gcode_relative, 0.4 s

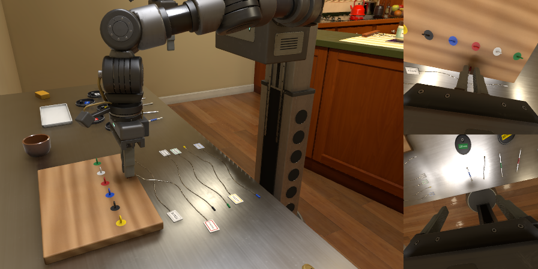R 448 90 246, 0 0 -100, 0 -100 0, 110. L 661 426 40, 5 0 -100, 0 -100 0, 13. Camera 791 1067 410, -40 -82 -41, -90 43 0

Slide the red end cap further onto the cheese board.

T2 G91 G1 X-9.8 Y-0.6 Z2.3 A0.1 B2.1 C0.0 S12.7
